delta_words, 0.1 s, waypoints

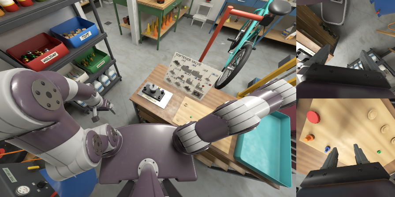R 548 757 231, -2 100 1, -96 -2 -26, 50. L -257 574 221, 0 100 0, -100 0 -3, 94. Base. Camera 855, 0 88 48, 100 0 0

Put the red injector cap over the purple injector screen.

R right 53 down 11 near 35 ccw 6 tipright 1 L left 1 B500500500
